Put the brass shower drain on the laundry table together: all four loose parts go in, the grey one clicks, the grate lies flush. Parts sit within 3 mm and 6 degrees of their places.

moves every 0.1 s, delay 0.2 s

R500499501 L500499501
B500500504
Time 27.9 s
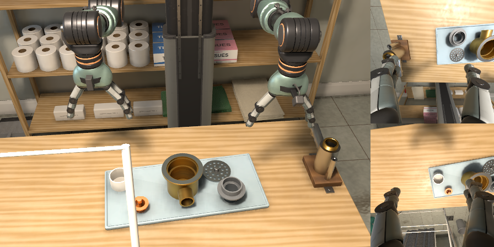C541 R444654438500600500600500504126t500425646i512574647m488574647e442620514 L557654429500600500400500496126t500575645i512426647m488426647e557612507

B499500515
B498501530
B497501545
B496501556
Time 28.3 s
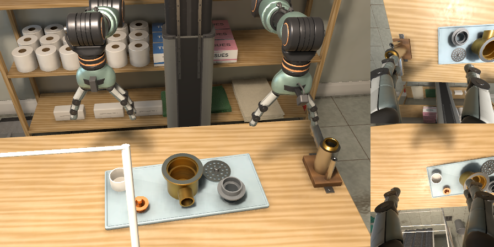C541 R448654436500600500600500507126t500425646i512574647m488574647e443620513 L561654430500600500400500493126t500575645i512426647m488426647e558612508

B495501564
B495501571
B495501573
B495501570
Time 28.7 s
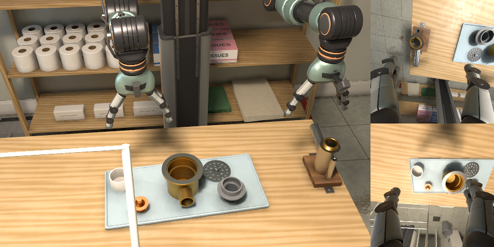C541 R474654431500600500597500524126t500425646i512574647m488574647e454620506 L586654445500600500403500476126t500575645i512426647m488426647e568612519

B495501565
B496500558
B497500546
B498501533
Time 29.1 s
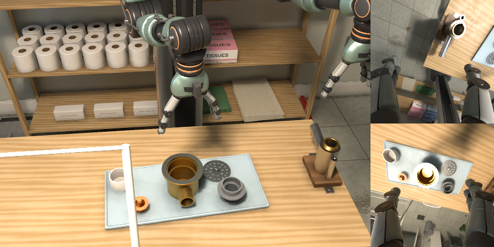C541 R504654430500600500590500544126t500425646i512574647m488574647e470620499 L611654467500600500410500456126t500575645i512426647m488426647e579612537

B499501518
hold
hold
hold
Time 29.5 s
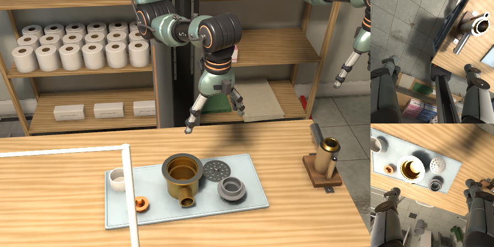C541 R517654432500600500586500551126t500425646i512574647m488574647e478620497 L620654477500600500414500449126t500575645i512426647m488426647e582612546

hold
hold
hold
L500499502
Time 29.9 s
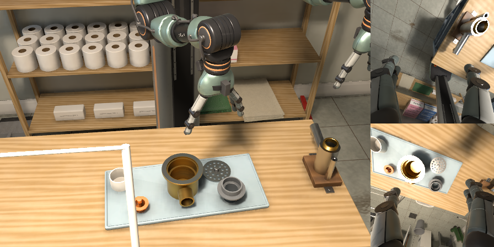C541 R516654431500600500586500551126t500425646i512574647m488574647e478620497 L619654477500600500414500449126t500575645i512426647m488426647e582612546

hold
hold
R489502500500501500500t500508500i500492500m500492500
R478506500500503500500t500510501i500496501m500496501
R467510500500507500500t500514504i500489503m500489503
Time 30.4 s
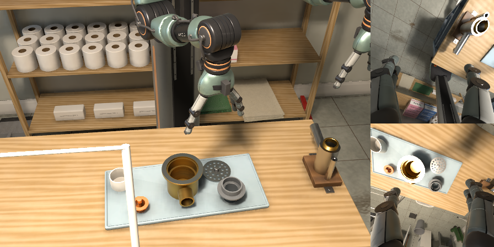C541 R516654431500600500586500551126t500425646i512574647m488574647e478620497 L620654477500600500414500449126t500575645i512426647m488426647e582612546

R458513500500510500500t500502499i500497499m500497499
R453514500500512500500i500498499m500498499
R451515501500514500500t500497497i500501498m500501498
R451516502500516500500t500501499i500498499m500498499
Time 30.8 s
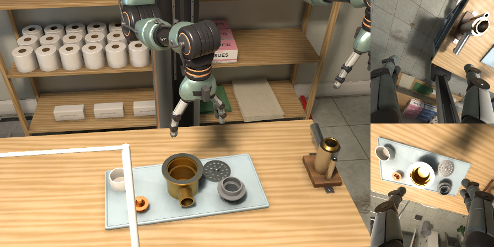C541 R503659431500600500591500543111t500437648i512565649m488565649e465622497 L620654477500600500414500449126t500575645i512426647m488426647e582612546

R452516503500517500500t500505502i500496501m500496501
R453517504500517500500t500521502i500484502m500484502
R454517504500517500500t500504501i500497501m500497501
R455518504499517500500t500512501i500490501m500490501
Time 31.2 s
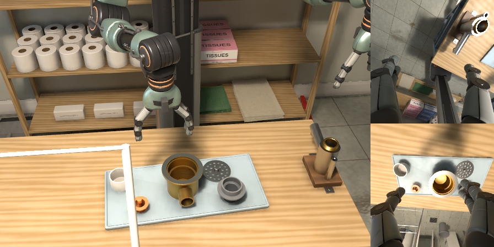C541 R482666431500600500598500520110t500436646i512563647m488563647e442621499 L619654477500600500414500449126t500575645i512426647m488426647e582612546

R455519504499517500500t500490498i500507498m500507498
R456520503500516500500
R457521502500515500500t500490498
R459523502500513500500
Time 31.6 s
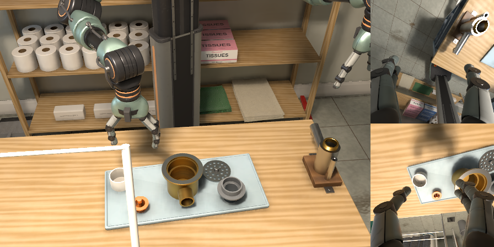C541 R462674432500600500600500495091t500447648i512555648m488555648e423614502 L619654477500600500414500449126t500575645i512426647m488426647e582612546

R462524502500511500500
R468524501499508500500
R476523501499505500500
R487517501
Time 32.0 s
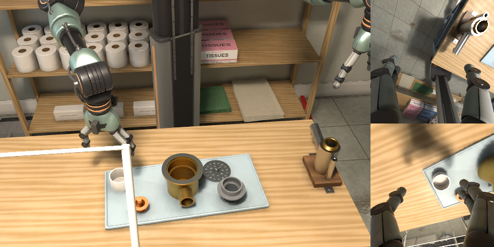C541 R444685433500600501597500475107t500437646i512562647m488562647e413608504 L619654477500600500414500449126t500575645i512426647m488426647e583612546

R496511501500501500500
R500506501
R500503501
R500501501
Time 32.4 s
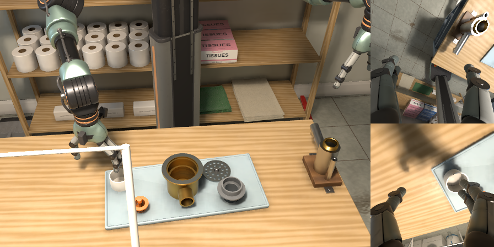C541 R437693432500600500595500470108t500437646i512562646m488562646e414609504 L619654477500600500414500449126t500575645i512426647m488426647e583612546

hold
R501500502
hold
hold
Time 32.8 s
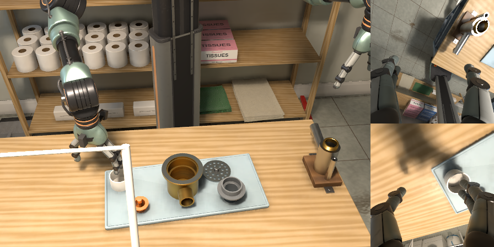C541 R437694432500600500595500470108t500437646i512562646m488562646e415610504 L619654477500600500414500449126t500575645i512426647m488426647e583612546

hold
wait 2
R500497502
R500497503
hold
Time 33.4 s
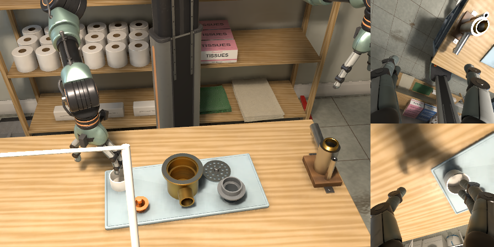C541 R437695432500600500595500470108t500437646i512562646m488562646e415610504 L619654477500600500414500449126t500575645i512426647m488426647e582612546

hold
hold
R500503500
R499509499
R499514500
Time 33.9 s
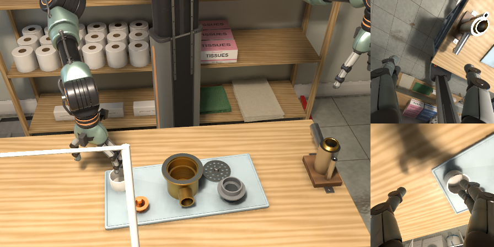C541 R437694433500600500595500470108t500437646i512562646m488562646e414610505 L619654477500600500414500449126t500575645i512426647m488426647e582612546

R500515501
R501512501
R500509501
R500505502
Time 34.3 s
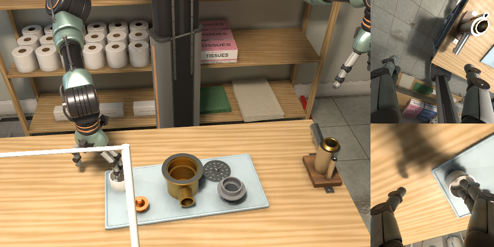C541 R437700432500600500595500470108t500437646i512562646m488562646e418612504 L619654477500600500414500449126t500575645i512426647m488426647e582612546

R500502502
hold
hold
hold
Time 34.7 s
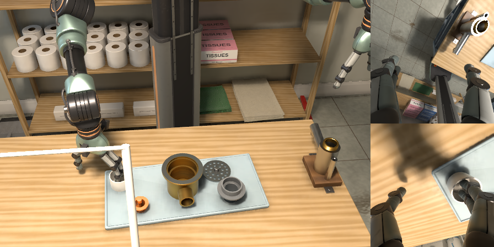C541 R437703432500600500595500470108t500437646i512562646m488562646e420614504 L619654477500600500414500449126t500575645i512426647m488426647e582612546

Ri500502501m500490502
Ri500507499
Ri500507498m500491501
Ri500508498m500495500
Rm500497500
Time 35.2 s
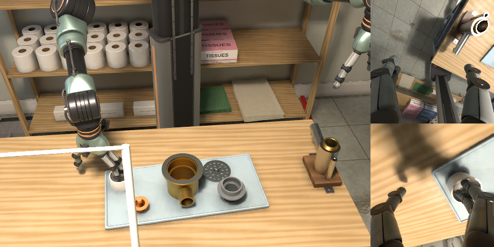C541 R437703432500600500595500470106t500437646i512566647m488554648e420614504 L619654477500600500414500449126t500575645i512426647m488426647e582612546

Ri500504499m500497499
Ri500504499m500497499
Ri500504499m500497499
Rm500497500
Ri500503500m500496500
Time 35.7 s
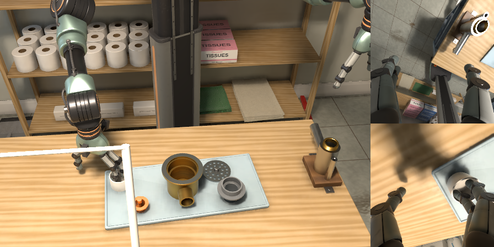C541 R437703432500600500595500470107t500437646i512572645m488550648e420614504 L619654477500600500414500449126t500575645i512426647m488426647e582612546

Rm500495500
Ri500504499m500494500
R500497501i500507497
R500491501i500510496m500494500
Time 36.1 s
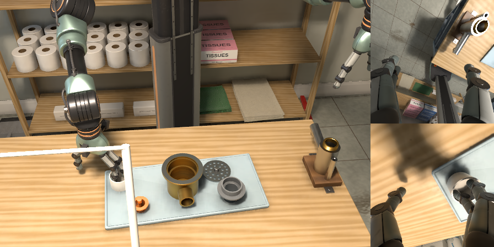C541 R437703432500600500595500470107t500437646i512574645m488548647e420614504 L619654477500600500414500449126t500575645i512426647m488426647e582612546

R502483501m500493500
R505472502500502500500
R510462503500504500500
R521458505500508500500
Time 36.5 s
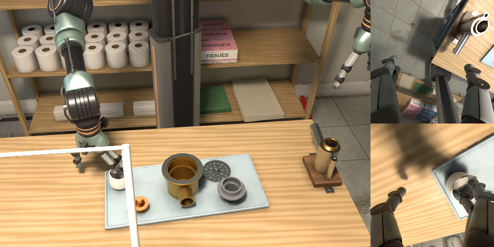C541 R437700432500600500595500470108t500437646i512576645m488548647e418612504 L619654477500600500414500449126t500575645i512426647m488426647e582612546

R532461506500513500500
R539469507500516500500
R541480507500518500500
R542488507500519500500
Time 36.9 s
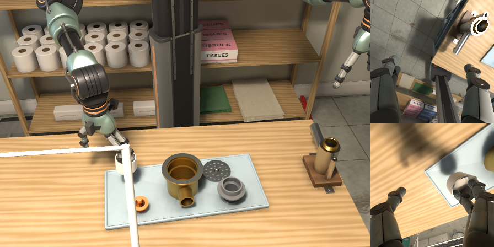C541 R445684433500600500591500458108t500437646i512576645m488548647e413608504 L619654477500600500414500449126t500575645i512426647m488426647e583612546

R542493507500519499500
R544496507500519499500
R544498506500518500500
R546499505500517500500
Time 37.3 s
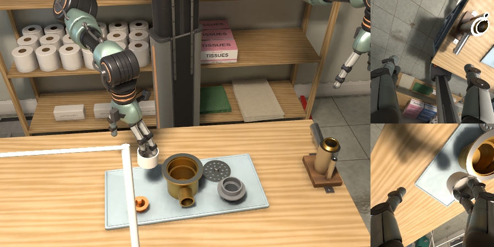C541 R464678436500600500576500435108t500437646i512576645m488548647e423616505 L619654477500600500414500449126t500575645i512426647m488426647e583612546

R545501504500515500500
R532503503500509500500
R517505502500504500500m500497499
R506506501i500510495m500495499
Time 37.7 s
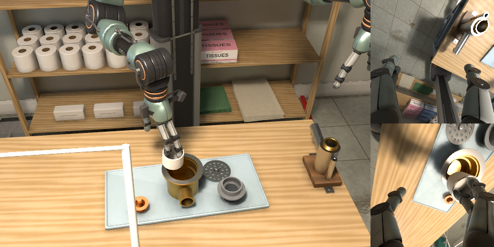C541 R483678437500600500557500418108t500437646i512576645m488548647e443624507 L619654477500600500414500449126t500575645i512426647m488426647e582612546

R501504501
R499502501m500491500
R499501501i500510495
R500500501
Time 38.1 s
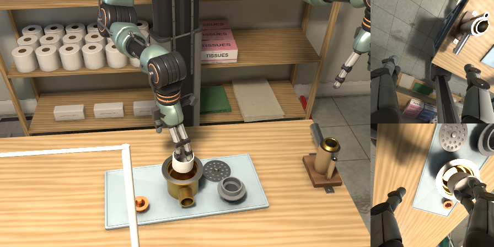C541 R488680437500600500554500416110t500437646i512578644m488550646e449626507 L619654477500600500414500449126t500575645i512426647m488426647e582612546

hold
hold
hold
R498505501499500496500
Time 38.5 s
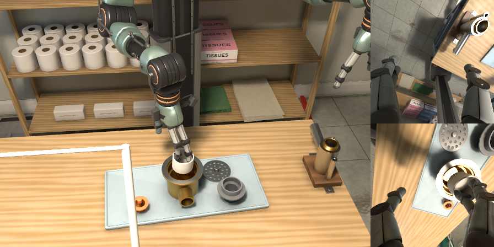C541 R488681437500600500554500416111t500437646i512579644m488550646e449626507 L619654477500600500414500449126t500575645i512426647m488426647e582612546

R497512501499500493500i500507497
R497522502500500495500i500509495
R499529501500500498500
R501532501
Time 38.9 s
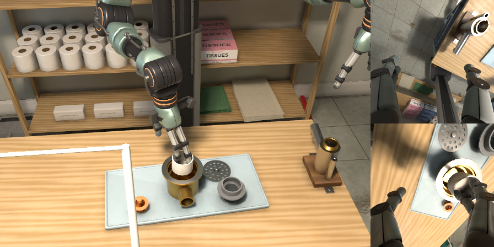C541 R487684437505600500554497416111t500437646i512579644m488550646e446625508 L620654477500600500414500449126t500575645i512426647m488426647e582612546

R501529501
R500522501
R500515501
R500509501
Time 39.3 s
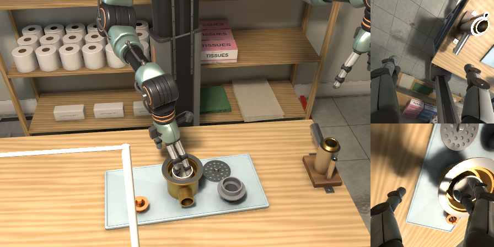C541 R487697437507600500554497416110t500437646i512579644m488549646e449626508 L619654477500600500414500449126t500575645i512426647m488426647e582612546

R500505502
hold
hold
hold
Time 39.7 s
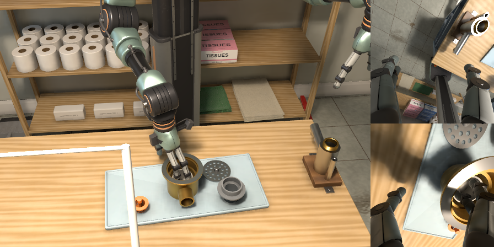C541 R487702437507600500554496416110t500437646i512579644m488549646e450626508 L619654477500600500414500449126t500575645i512426647m488426647e582612546

Ri500502499m500495500
Ri500500499m500500501
Rt500498500i500502500m500502500
Rt500497500m500503500
Rt500495500m500504500
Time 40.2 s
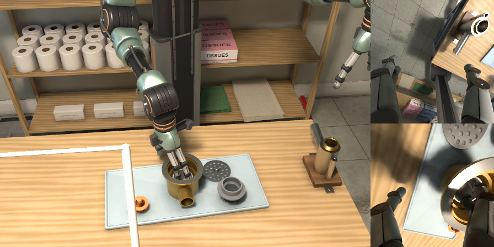C541 R487702437507600500554496416110t500437646i512578644m488550646e450626508 L619654477500600500414500449126t500575645i512426647m488426647e582612546

Rt500492500i500500501m500512500
Rt500495501i500497502m500524499
Ri500495502m500517500
Rt500498500i500493502m500508500
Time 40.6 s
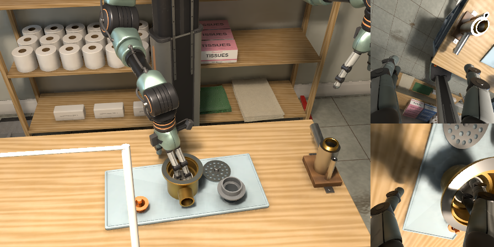C541 R487702437507600500554496416119t500431646i512580644m488555647e450626508 L619654477500600500414500449126t500575645i512426647m488426647e582612546

Rt500497499i500496501m500502500
Rt500499499i500497500m500498500
R500491501t500510499i500490500m500490500
R500479501t500508502i500496502m500496502
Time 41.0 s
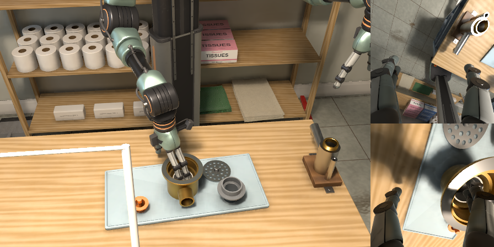C541 R487702437507600500554496416126t500427646i512573646m488572647e450626508 L619654477500600500414500449126t500575645i512426647m488426647e582612546

R502466500t500500499i500499500m500499500
R505457500t500501500i500496500m500496500
R518463497500500501500i500497499m500497499
R537478492500500503500t500504500i500497499m500497499
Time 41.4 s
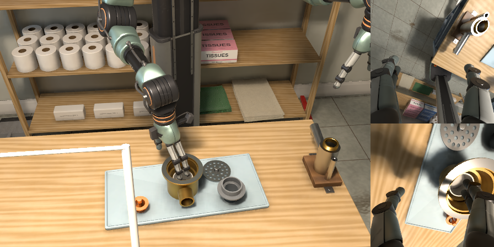C541 R488694437507600499554496416118t500433646i512569648m488568648e448626509 L619654477500600500414500449126t500575645i512426647m488426647e582612546

R550489489501500503500t500503499i500497499m500498499
R554495489501500503500t500512502i500490502m500490502
R550501490500500503500t500498500i500499500m500499500
R543506491499500503500t500504501i500495501m500495501
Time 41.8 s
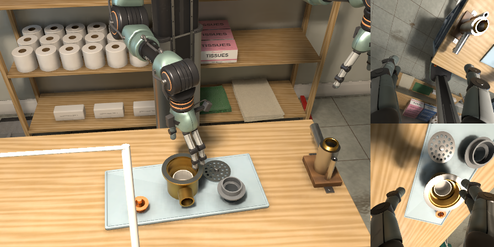C541 R501684434504600500554498416111t500436646i512564647m488563647e461626504 L619654477500600500414500449126t500575645i512426647m488426647e582612546

R528509495t500496499i500503499m500503499
R514510498
R503509500
R500506500
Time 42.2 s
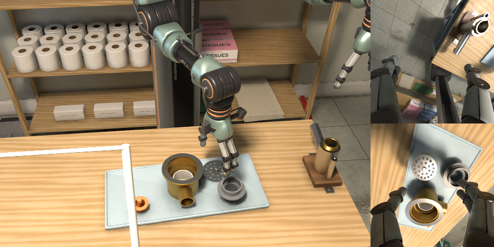C541 R519685430500600500554500416103t500439647i512559647m488559647e479621499 L620654477500600500414500449126t500575645i512426647m488426647e582612546

hold
R500501501m500501500
hold
hold
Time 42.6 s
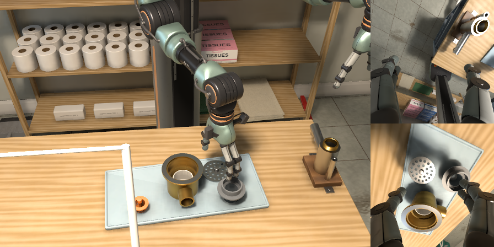C541 R521689429500600500554500416107t500437646i512562647m488561647e481620498 L619654477500600500414500449126t500575645i512426647m488426647e582612546

hold
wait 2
R498499501
hold
hold
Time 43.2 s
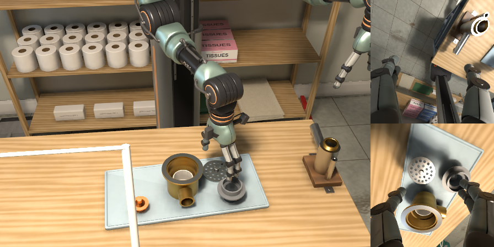C541 R521690429500600500554500416108t500437646i512562647m488562647e481620498 L619654477500600500414500449126t500575645i512426647m488426647e582612546

R499504500
R499509500
R499513500
R500514501
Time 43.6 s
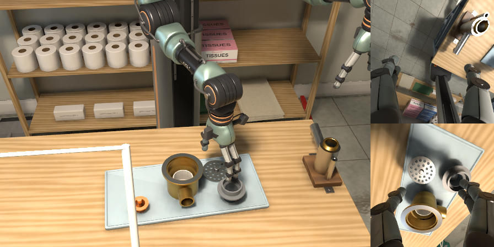C541 R520691429500600500554500416108t500437646i512562647m488562647e480620498 L620654477500600500414500449126t500575645i512426647m488426647e582612546

R500512501
R500508501
R499504501
R499502501
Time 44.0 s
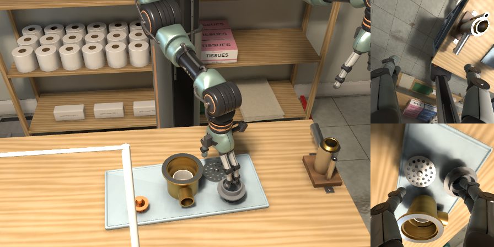C541 R520697429500600500554500416108t500437646i512562647m488562647e481619496 L620654477500600500414500449126t500575645i512426647m488426647e582612546

hold
hold
hold
Ri500502500m500492501
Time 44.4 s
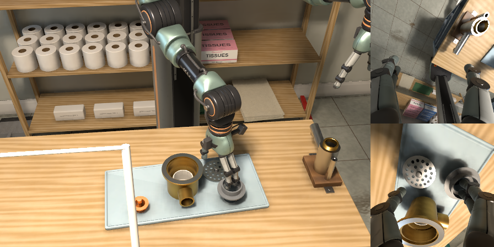C541 R520698429500600500554500416108t500437646i512562647m488562647e481619496 L620654477500600500414500449126t500575645i512426647m488426647e582612546

Ri500507498
Ri500507498
Ri500507498m500495500
Rm500496500
Ri500503500m500496500
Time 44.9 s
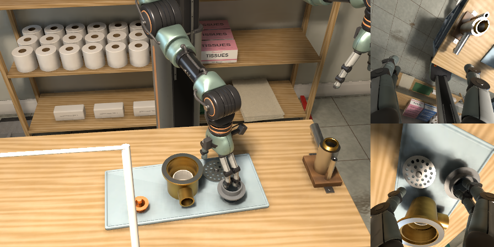C541 R520698429500600500554500416107t500437646i512567645m488555648e481619496 L620654477500600500414500449126t500575645i512426647m488426647e582612546

Ri500503500m500496500
hold
Ri500503499m500497499
Ri500503499
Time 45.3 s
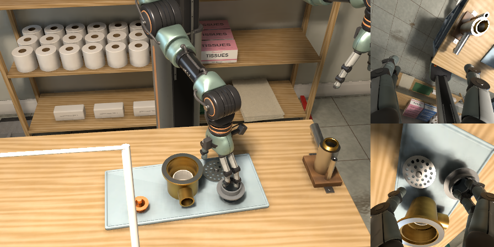C541 R520698429500600500554500416107t500437646i512572645m488550647e481619496 L620654477500600500414500449126t500575645i512426647m488426647e582612546

Ri500503499m500498499
Rm500497499
R500497501m500496500
R500492501m500495500
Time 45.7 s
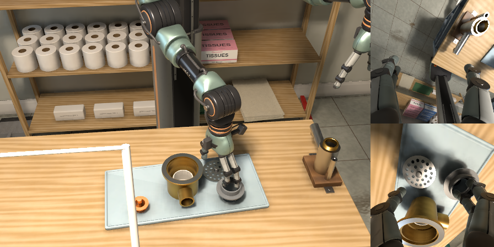C541 R520698429500600500554500416107t500437646i512573644m488549647e481619496 L620654477500600500414500449126t500575645i512426647m488426647e582612546

R499484501i500502500m500494500
R498472502
R496462502m500494501
R487458505
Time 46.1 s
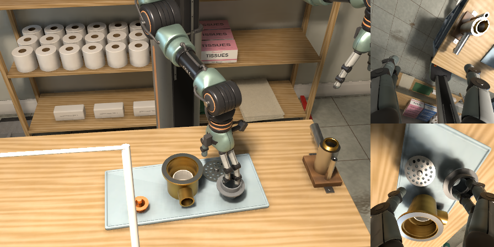C541 R520694429500600500554500416106t500437646i512572645m488547646e481619497 L620654477500600500414500449126t500575645i512426647m488426647e582612546

R476459507
R464468510
R455480512
R449492514
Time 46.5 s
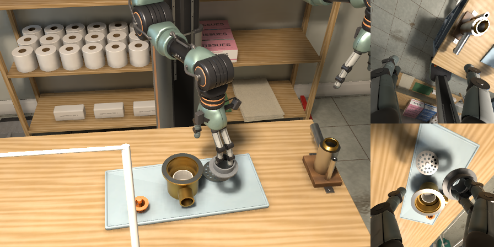C541 R513676431500600499554499416105t500437646i512571646m488546647e475623501 L620654477500600500414500449126t500575645i512426647m488426647e582612546

R451501514
R462513511
R474522507
R488521504
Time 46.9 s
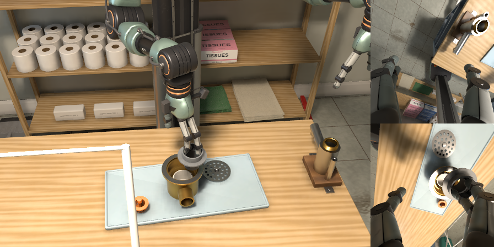C541 R492675436500600499554499416105t500437646i512571646m488546647e455626505 L619654477500600500414500449126t500575645i512426647m488426647e582612546

R497515502
R501509501
R500504501
R499502501
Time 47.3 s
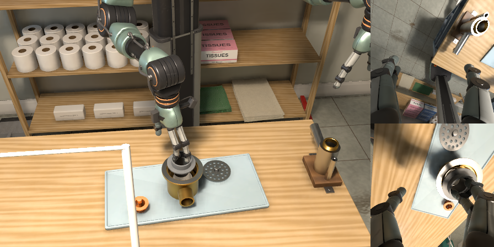C541 R488683438500600500554500416105t500437646i512571646m488546647e449626508 L619654477500600500414500449126t500575645i512426647m488426647e582612546

hold
hold
hold
R501499501
